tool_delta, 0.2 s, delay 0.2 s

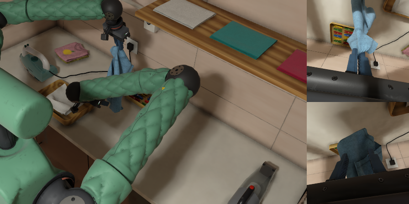R -143 1154 1231, 44 71 55, -78 0 62, 45. L -72 904 1320, 16 97 20, -78 0 63, 4. Base. Camera 1340, 6 68 73, 100 -8 0

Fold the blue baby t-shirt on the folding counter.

R503501494500499500500 L500502499500500507501 B500500500
